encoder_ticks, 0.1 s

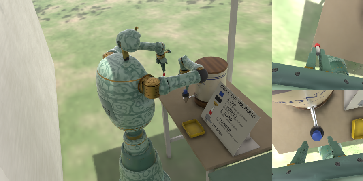R joints 91 20 -99 92 -121 96 -119, 457 -60 192, -1 0 -100, -30 -95 0, 54. L joints 84 46 -88 98 109 -99 67, 497 238 201, 9 -2 -100, -25 -97 0, 10. Torso joints 417. Base. Camera -660 -1300 1341, 41 72 -56, 82 -56 -13
3082,2275,919,3093,667,3140,690,54,3000,2577,1050,3161,3292,926,2815,10,417,0,0,2048

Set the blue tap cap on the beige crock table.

3078,2271,919,3088,664,3134,693,54,2964,2530,1051,3127,3248,960,2777,0,417,0,0,2048
